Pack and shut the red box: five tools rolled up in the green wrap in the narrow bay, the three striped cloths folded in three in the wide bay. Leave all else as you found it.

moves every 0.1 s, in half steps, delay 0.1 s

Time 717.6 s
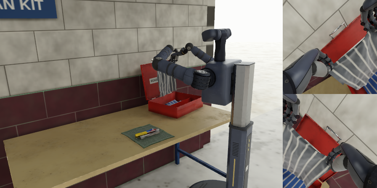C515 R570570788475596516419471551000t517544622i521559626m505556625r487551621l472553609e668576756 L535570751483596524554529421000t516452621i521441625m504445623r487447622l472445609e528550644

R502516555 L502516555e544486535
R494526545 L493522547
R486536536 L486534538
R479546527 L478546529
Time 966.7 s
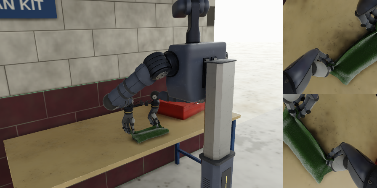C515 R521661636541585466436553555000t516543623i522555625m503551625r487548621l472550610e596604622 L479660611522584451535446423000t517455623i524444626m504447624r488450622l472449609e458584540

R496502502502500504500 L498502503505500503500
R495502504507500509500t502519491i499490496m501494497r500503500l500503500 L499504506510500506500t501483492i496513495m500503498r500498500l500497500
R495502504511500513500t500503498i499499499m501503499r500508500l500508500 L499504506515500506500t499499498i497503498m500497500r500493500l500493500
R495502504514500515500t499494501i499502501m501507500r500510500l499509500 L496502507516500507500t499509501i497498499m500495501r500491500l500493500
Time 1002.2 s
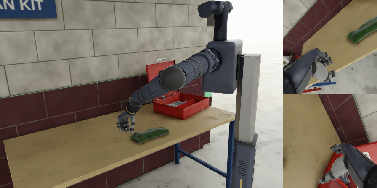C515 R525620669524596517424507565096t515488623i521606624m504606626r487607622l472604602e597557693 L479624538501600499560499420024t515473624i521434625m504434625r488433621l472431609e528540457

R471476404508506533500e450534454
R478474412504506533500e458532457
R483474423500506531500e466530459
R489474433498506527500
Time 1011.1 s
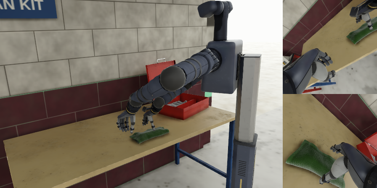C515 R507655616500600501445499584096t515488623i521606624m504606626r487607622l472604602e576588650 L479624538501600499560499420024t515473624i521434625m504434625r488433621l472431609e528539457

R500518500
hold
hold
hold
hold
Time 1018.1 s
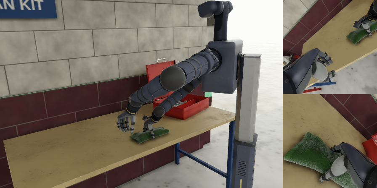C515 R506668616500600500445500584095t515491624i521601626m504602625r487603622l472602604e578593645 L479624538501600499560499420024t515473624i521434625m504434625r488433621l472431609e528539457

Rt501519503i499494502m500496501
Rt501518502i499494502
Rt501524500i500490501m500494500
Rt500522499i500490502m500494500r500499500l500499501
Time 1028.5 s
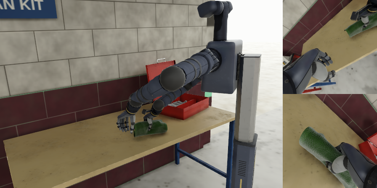C515 R506658616501600501445500584006t517540622i521562624m504561624r487570621l472578609e577590649 L479624538501600499560499420024t515473624i521434625m504434625r488433621l472431609e528539457

R503484499505500496500
R502484501505500496500
R502484501503500495500
R500484500503500495500
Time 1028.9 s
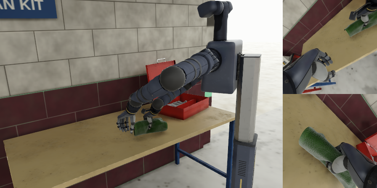C515 R507655617505600503445500584006t517540622i521562624m504561624r487570621l472578609e575589649 L479624538501600499560499420024t515473624i521434625m504434625r488433621l472431609e528539457

R501484498503500495500
R502486501503500495500
R502486501503500495500
R502488501
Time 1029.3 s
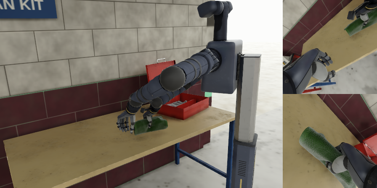C515 R507653617508600505445500584006t517540622i521562624m504561624r487570621l472578609e574588648 L479624538501600499560499420024t515473624i521434625m504434625r488433621l472431609e528539457

R502490501504500498500
R502490501
hold
hold
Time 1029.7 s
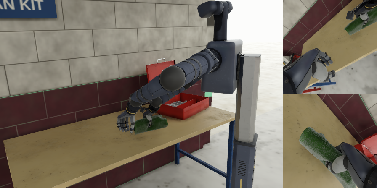C515 R507651617510599507445500584006t517540622i521562624m504561624r487570621l472578609e573587648 L479624538501600499560499420024t515473624i521434625m504434625r488433621l472431609e528539457

hold
hold
hold
hold
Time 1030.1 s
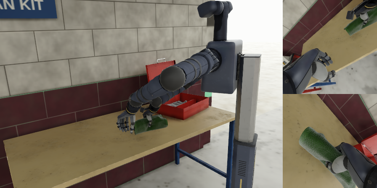C515 R507651617510599507445500584006t517540622i521562624m504561624r487570621l472578609e573587648 L479624538501600499560499420024t515473624i521434625m504434625r488433621l472431609e528539457

hold
hold
R501496498
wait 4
R508488507
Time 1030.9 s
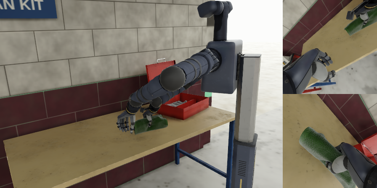C515 R507652617510599507445500584006t517540622i521562624m504561624r487570621l472578609e573587648 L479624538501600499560499420024t515473624i521434625m504434625r488433621l472431609e528539457

R513478517
R519468527501498498500e509488540
R523464532e510484546
R524462533500498500500e514484548
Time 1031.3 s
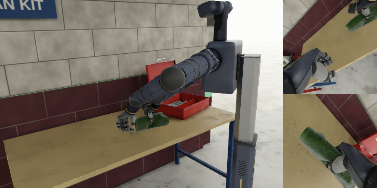C515 R510647621510599507444500583006t517540622i521562624m504560624r487570621l472578609e575586653 L479624538501600499560499420024t515473624i521434625m504434625r488433621l472431609e528540457

R524462533500498500500
R523462532501498498500
R523462532501498498500
R524464533501498498500
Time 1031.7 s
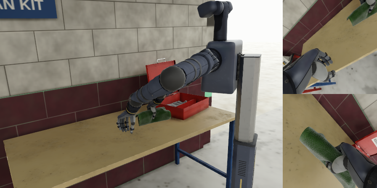C515 R515640628510599508443500582006t517540622i521562624m504561624r487570621l472578609e578583662 L479624538501600499560499420024t515473624i521434625m504434625r488433621l472431609e528540457

R524466533
R525468536500498500500
R525470536e522480541
R527474537501498498500
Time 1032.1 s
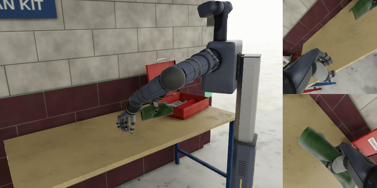C515 R521633636510599508442500581006t517540622i521561624m504561624r487570621l472578609e583581671 L479624538501600499560499420024t515473624i521434625m504434625r488433621l472431609e528540457

R527478537501498498500
R528482540500498500500
R529484541500498500500
R529486541501498498500
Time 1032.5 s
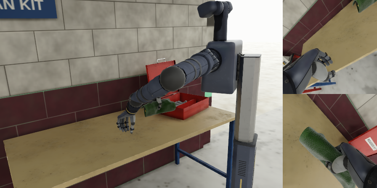C515 R526630644510599508441500580006t517540622i521561624m504561624r487570621l472578609e590577679 L479624538501600499560499420024t515473624i521434625m504434625r488433621l472431609e528540457

R529486541501498498500e537480536
R528488542500496500500e540478535
R530488543e542480534
R531488542e544482531
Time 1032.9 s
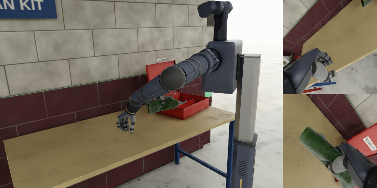C515 R533628654510599508439500579006t517540622i521561624m504561624r487570621l472578609e599574687 L479624538501600499560499420024t515473624i521434625m504434625r488433621l472431609e528539457

R531488542500498500500e544482528
R531490542e545482527
R532492540501498498500e546480525
R532492540e548482521
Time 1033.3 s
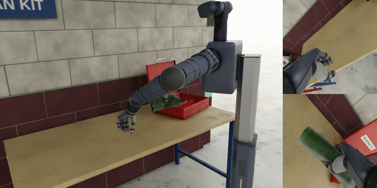C515 R540626663510599508438500578006t517540622i521561624m504561624r487570621l472578609e609570693 L479624538501600499560499420024t515473624i521434625m504434625r488433621l472431609e528540457

R532494540500496500500e551480521
R532494540e551478521
R535496539502498501500e550476518
R535496539502498501500
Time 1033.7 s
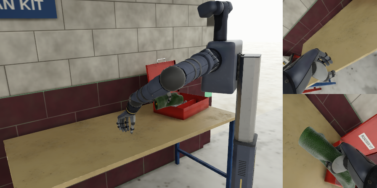C515 R547626672510599508436500577006t517540622i521561624m504561624r487570621l472578609e620566698 L479624538501600499560499420024t515473624i521434625m504434625r488433621l472431609e528540457

R535496539500498500500
R533496538500498500500
R533496538500498500500
R535496539500498500500
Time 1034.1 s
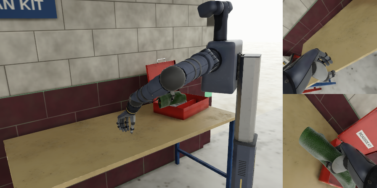C515 R554626680510599509435500576006t517540622i521561624m504561624r487570621l472578609e631561700 L479624538501600499560499420024t515473624i521434625m504434625r488433621l472431609e528539457

R536496538501496498500
R536496538
R535496539500498500500
R535496539500498500500
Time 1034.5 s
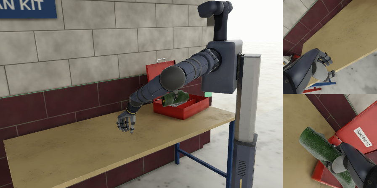C515 R562626689510599509433500575006t518540622i521561624m504561624r487570621l472578609e642556701 L479624538501600499560499420024t515473624i521434625m504434625r488433621l472431609e528539457

R533496538
R533498538502498501500
R535498539502496501500
R535496539
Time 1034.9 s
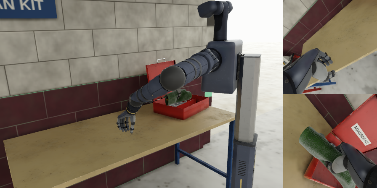C515 R569626698510599509432500573006t518540622i521561624m504561624r487570621l472578609e652550700 L479624538501600499560499420024t515473624i521434625m504434625r488433621l472431609e528539457

R535496539500498500500
R533496538500498500500
R533496538500498500500
R533496538500498500500
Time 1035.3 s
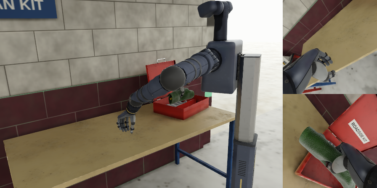C515 R576627707510599509431500572006t518540622i521561624m504561624r487570621l472578609e661545699 L479624538501600499560499420024t515473624i521434625m504434625r488433621l472431609e528539457

R535496539500496500500
R536498538
R536500538
R534502537502498501500
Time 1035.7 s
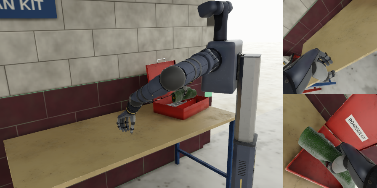C515 R584627715509599509429500571006t518540622i521561624m504561624r487570621l472578609e667540696 L479624538501600499560499420024t515473624i521434625m504434625r488433621l472431609e528539457

R532502536
R534504537501498498500
R534506537
R535510535500498500500
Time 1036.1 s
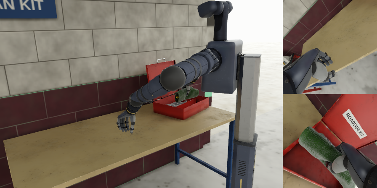C515 R592629724509599510428500570006t518540622i521561624m504561624r487570621l472578609e671536695 L479624538501600499560499420024t515473624i521434625m504434625r488433621l472431609e528539457

R533510534
R532508533
R526506527
R519504518
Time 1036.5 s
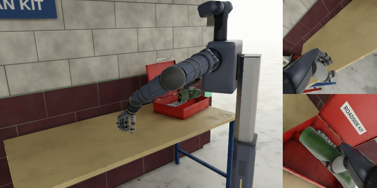C515 R599632731509599510428500569006t518540622i521561624m504561624r487570621l472578609e673534693 L479624538501600499560499420024t515473624i521434625m504434625r488433621l472431609e528539457

R513500513
R506498506
R502496501
hold
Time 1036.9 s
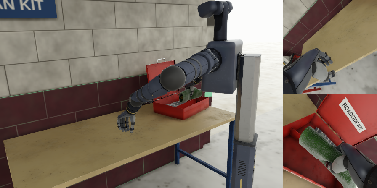C515 R601633734509599510428500569006t518540622i521561624m504561624r487570621l472578609e674534693 L479624538501600499560499420024t515473624i521434625m504434625r488433621l472431609e528539457

hold
R501496498500498500500
hold
hold
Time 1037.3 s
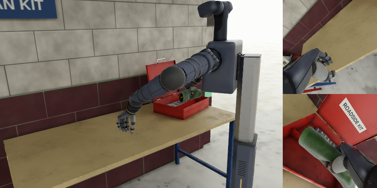C515 R601633734509599509427500568006t518540622i521561624m504561624r487570621l472578609e674534693 L479624538501600499560499420024t515473624i521434625m504434625r488433621l472431609e528539457

R499494497
hold
hold
hold
hold
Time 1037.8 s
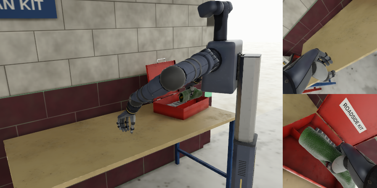C515 R601633734509599509427500568006t518540622i521561624m504561624r487570621l472578609e674534693 L479624538501600499560499420024t515473624i521434625m504434625r488433621l472431609e528539457

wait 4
R501500498501498498500
R502504497501496498500
R500506496498494499500
R501508494498492499500
R501510494499492497500
